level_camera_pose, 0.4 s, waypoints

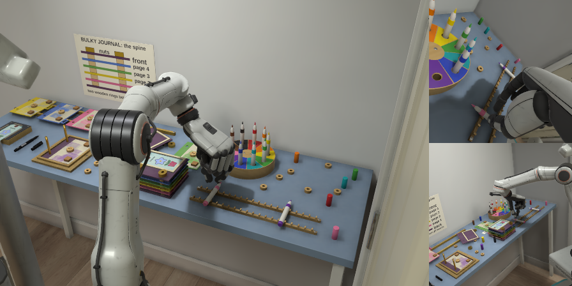R -4 745 1026, -6 99 -14, 92 0 -39, 0, tips 29 48 177, 29 76 173, 8 57 91, -14 53 84, -30 53 77. Base. Camera 811, 0 52 86, 100 0 0
R499686506494599486592500461000t500500500i500500500m500500500r500500500l500500500 B500500500

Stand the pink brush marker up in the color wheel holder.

R502688513482589458591499459001i500507505r500500499l501500500
